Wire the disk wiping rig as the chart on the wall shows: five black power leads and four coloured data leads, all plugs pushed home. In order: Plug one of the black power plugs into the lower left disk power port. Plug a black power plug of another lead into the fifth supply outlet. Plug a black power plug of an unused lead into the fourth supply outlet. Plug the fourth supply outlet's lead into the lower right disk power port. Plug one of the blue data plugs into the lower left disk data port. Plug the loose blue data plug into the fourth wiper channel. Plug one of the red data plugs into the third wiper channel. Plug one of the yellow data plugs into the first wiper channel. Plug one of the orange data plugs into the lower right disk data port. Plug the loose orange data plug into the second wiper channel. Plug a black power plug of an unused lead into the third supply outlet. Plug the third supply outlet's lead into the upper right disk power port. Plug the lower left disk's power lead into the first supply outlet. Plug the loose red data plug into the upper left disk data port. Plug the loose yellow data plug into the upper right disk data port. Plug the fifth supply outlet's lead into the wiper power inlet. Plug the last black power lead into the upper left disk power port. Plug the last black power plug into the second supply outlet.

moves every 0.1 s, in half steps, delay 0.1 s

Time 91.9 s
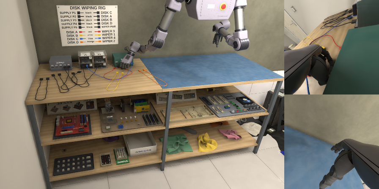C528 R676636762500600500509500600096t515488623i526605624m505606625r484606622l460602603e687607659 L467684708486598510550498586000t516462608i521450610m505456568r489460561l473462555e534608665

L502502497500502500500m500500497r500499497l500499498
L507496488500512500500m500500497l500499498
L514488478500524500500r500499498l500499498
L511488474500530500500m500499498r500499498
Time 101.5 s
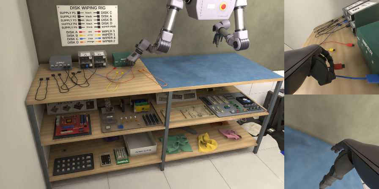C528 R676636762500600500509500600096t515488623i526605624m505606625r484606622l460602603e687607659 L482673697490598515580499560000t516461608i521450609m505455563r488457557l472460551e542607633

Lm500500501r500501501l500500501
hold
Lm500500502
hold
Lt500496498
hold
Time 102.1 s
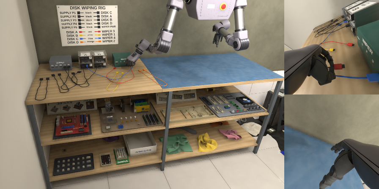C528 R676637762500600500509500600096t515488623i526605624m505606625r484606622l460602603e687607659 L483673697491598515580498559000t516461608i521450610m505455565r488458557l472460552e542607633

Lr500500501
hold
L496504510
L493508524503498502500
L490512539506496501500
L488514547508496502500
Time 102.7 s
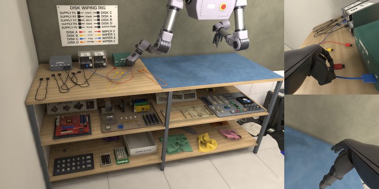C528 R676637762500600500509500600096t515488623i526605624m505606625r484606622l460602603e687607659 L481674700490598517580498560000t516461608i521450610m505455565r488458558l472460552e542607635

L486510545
L488506542
L492502532502500501500
L494500525
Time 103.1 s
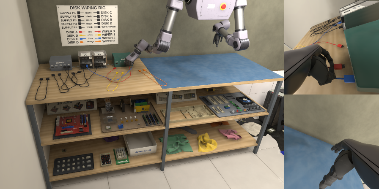C528 R676636762500600500509500600096t515488623i526605624m505606625r484606622l460602603e687607659 L479676710489597519579497561000t516461608i521450610m505455565r488458558l472460552e542610645

L494500517
L495498516
L496500514
L499500513
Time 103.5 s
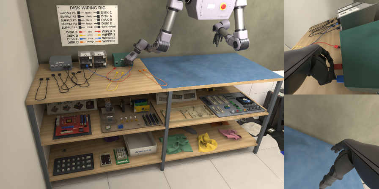C528 R676636762500600500509500600096t515488623i526605624m505606625r484606622l460602603e687607659 L478676713489597520579497561000t516461608i521450610m505455565r488458558l472460552e542610649

L497496517i500505497
L496494521t501495497i500506496m500500499r500500499
L495494523t501494497l500500499
L496494521t501493497i499508495m500500498r500499498
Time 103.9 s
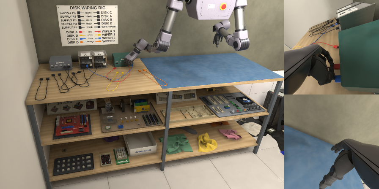C528 R676637761500600500509500600096t515488623i526605624m505606625r484606622l460602603e687607659 L477676715489598519579497561000t515461608i521450610m505455565r488458558l472460552e542610652

hold
Lt502492496i499510494
hold
hold
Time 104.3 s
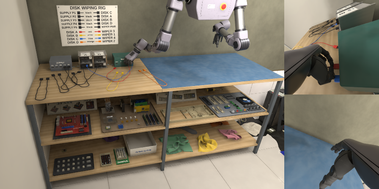C528 R676637761500600500509500600096t515488623i526605624m505606625r484606622l460602603e687607659 L477676715489598519579497561000t515460608i521449610m505455563r488457556l472460551e542610652

L497494524
L495496527
L496496526
L495496523
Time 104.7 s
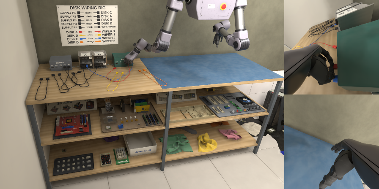C528 R676637761500600500509500600096t515488623i526605624m505606625r484606622l460602603e687607659 L477676716489598519579497561000t515460608i521449610m505455563r488457556l472460551e542611653

L496498514
L498498503
L499500497
L500502493
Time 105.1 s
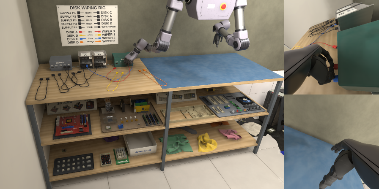C528 R676637762500600500509500600096t515488623i526605624m505606625r484606622l460602603e687607659 L477676716489597520579497561000t515460608i521450610m505455563r488457556l472460551e542610652

L501502491
L501502494t501494497i499507495
hold
Lt502492496i500508494
hold
Lt502495497i500504496m500500502r500501502l500500501
Lt501502499i501496498m500501507r500501505l500501504
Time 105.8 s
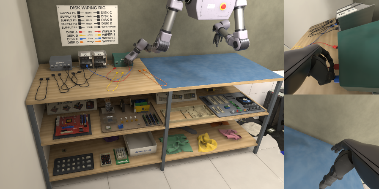C528 R676636762500600500509500600096t515488623i526605624m505606625r484606622l460602603e687607659 L477676715489597520579497561000t515461608i521450610m505455563r488457556l472460551e542610651

Lt501506500i501490499m500501509r500504507l500500506
Lt500507501i501489500m500500506r500502507l501502506
Lt500507501m500500505r500501505l500502505
Lt500504501i500497501
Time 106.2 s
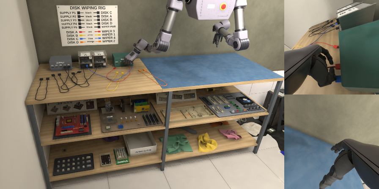C528 R676637762500600500509500600096t515488623i526605624m505606625r484606622l460602603e687607659 L477677714489597520579497561003t516466608i522440609m505456572r489460564l473462558e542610651

Lt500502500l500500501
L500498500i500501500
L501484494
L502470482500502500500
L494476461498510499500t500499500
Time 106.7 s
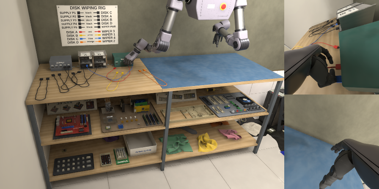C528 R676636762500600500509500600096t515488623i526605624m505606625r484606622l460602603e687607659 L478675714489597520579497561006t515469608i522439610m505457574r489460566l473462559e542610649

L486490442497520501500
L478504425497528501500
L474510413496534500500t500499500
L471512407496536500500
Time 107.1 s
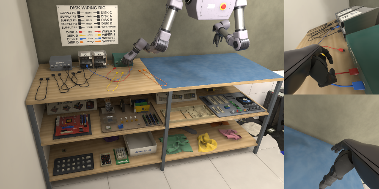C528 R676636762500600500509500600096t515488623i526605624m505606625r484606622l460602603e687607659 L475672702491598520587498550005t515468608i522439610m505457574r489460566l473462559e537605634

L472512408498534499500
L475512412498532499500
L474512416497532498500
L478508433497526501500
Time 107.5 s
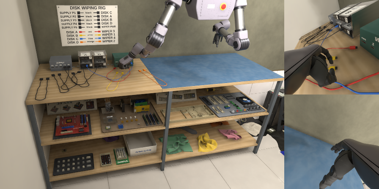C528 R676636762500600500509500600096t515488623i526605624m505606625r484606622l460602603e688607659 L470675685496598519596498529005t515468608i522439610m505457574r489460566l473462559e527591614

L486506454500518500500
L494504475500510500500
hold
hold
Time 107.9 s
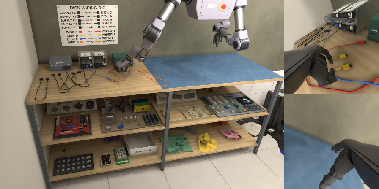C528 R676637762500600500509500600096t515488623i526605624m505606625r484606622l460602603e687607659 L466676672499598518599499512005t515468608i522439610m505457574r489460566l473462559e522582606

hold
hold
L501512514
L502522527500502500500
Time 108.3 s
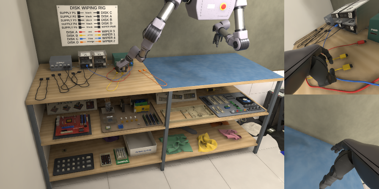C528 R676637762500600500509500600096t515488623i526605624m505606625r484606622l460602603e687607659 L466676672499598518599499512005t515468608i522439610m505457574r489460566l473462559e522582606

L504526531
L502522520500502500500
L501522510
L501522503
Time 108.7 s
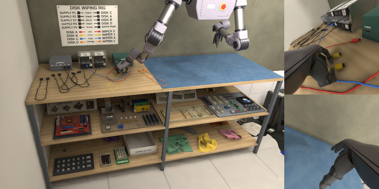C528 R676636762500600500509500600096t515488623i526605624m505606625r484606622l460602603e687607659 L466681677500598518599499510005t515468608i522439610m505457574r489460566l473462559e526589612

L500514500
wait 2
L500502500i500501501
Lt500496501i500504501
Li500505500
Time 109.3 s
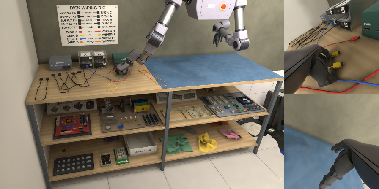C528 R676637762500600500509500600096t515488623i526605624m505606625r484606622l460602603e687607659 L466684677500598518599499510004t516468608i522440609m505457574r489460566l473462559e527591613

Li500505500
Lt500497500i500505500
Li500505500
Lt500497500i500499500
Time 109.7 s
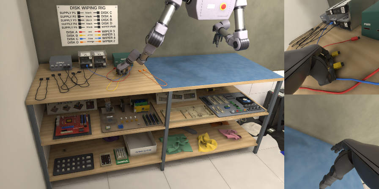C528 R676637762500600500509500600096t515488623i526605624m505606625r484606622l460602603e687607659 L466684677500598518599499510000t516464608i522446610m505457574r489460566l473462559e527591613

Lt499497500
Lt499496500
hold
Lt500497501
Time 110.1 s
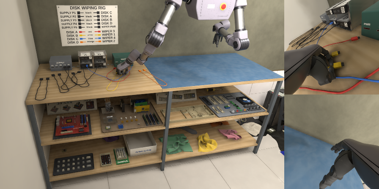C528 R676636762500600500509500600096t515488623i526605624m505606625r484606622l460602603e687607659 L467684677500598518599499510000t516461608i522445609m505457574r489460566l473462559e527591613

Lt500497501
hold
Lt500497500
Lt500497500
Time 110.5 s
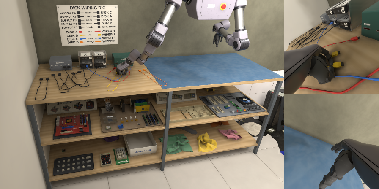C528 R676636762500600500509500600096t515488623i526605624m505606625r484606622l460602603e687607659 L467684677500598518599499510000t516459608i522444610m505457574r489460566l473462559e527591613

Lt500497500
Lt500497500
Lt500497500
Lt500497500
